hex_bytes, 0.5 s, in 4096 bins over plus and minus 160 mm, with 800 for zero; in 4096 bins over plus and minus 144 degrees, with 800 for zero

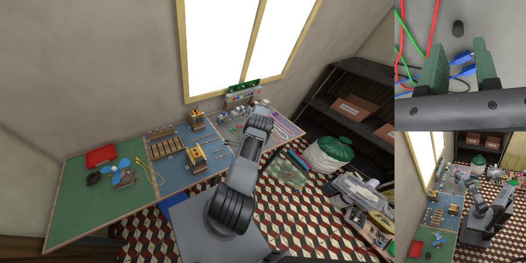R 388 710 643, 0 100 0, 91 0 42, 30. Base. Camera 763, 0 75 67, 100 0 0

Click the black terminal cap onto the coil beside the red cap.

88D8019A3800800800C5C800800800
